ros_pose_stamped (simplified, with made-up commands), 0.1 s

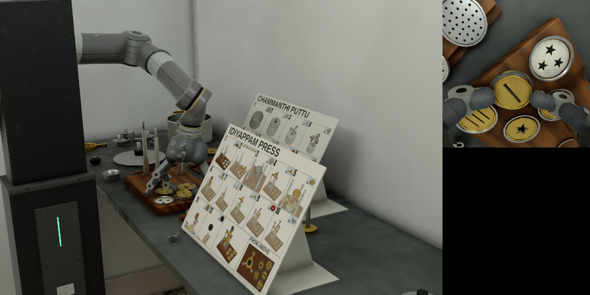R -178 -356 822, 11 11 -99, 68 72 15, 40, tips 0 -37 159, 30 94 177, 0 26 160, -30 95 176. Base. Camera -1656 331 1437, 84 -46 -29, -49 -87 -3
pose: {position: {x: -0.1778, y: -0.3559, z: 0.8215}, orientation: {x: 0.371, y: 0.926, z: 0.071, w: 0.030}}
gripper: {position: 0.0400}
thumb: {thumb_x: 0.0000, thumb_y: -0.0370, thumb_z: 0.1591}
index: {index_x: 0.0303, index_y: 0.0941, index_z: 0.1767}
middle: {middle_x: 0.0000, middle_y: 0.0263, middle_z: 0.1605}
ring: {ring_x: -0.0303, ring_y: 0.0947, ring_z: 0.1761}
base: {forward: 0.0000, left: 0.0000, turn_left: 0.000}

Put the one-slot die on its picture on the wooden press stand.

pose: {position: {x: -0.1779, y: -0.3557, z: 0.8206}, orientation: {x: 0.370, y: 0.926, z: 0.072, w: 0.031}}
gripper: {position: 0.0255}
thumb: {thumb_x: 0.0000, thumb_y: -0.0335, thumb_z: 0.1585}
middle: {middle_x: 0.0000, middle_y: 0.0209, middle_z: 0.1580}
ring: {ring_x: -0.0303, ring_y: 0.0944, ring_z: 0.1763}
